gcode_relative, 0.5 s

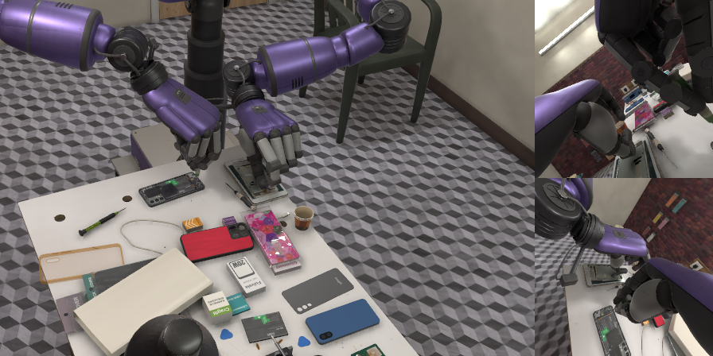R 622 -312 97, -2 3 -100, 71 70 1, 0, tips 28 73 217, 42 90 220, 10 87 217, -18 75 98, -39 73 89. L 764 -168 59, 62 -6 -78, -78 7 -62, 12, tips 29 -54 196, 30 -110 198, 11 -76 130, -17 -70 116, -37 -69 104. Camera 1810 -852 1126, -65 42 -64, 48 87 8

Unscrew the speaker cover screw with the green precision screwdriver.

T1 G91 G1 X2.5 Y-1.1 Z0.0 A0.0 B-0.3 C25.1 S0.0
T2 G91 G1 X0.1 Y0.0 Z0.0 A0.0 B0.0 C0.0 S12.1
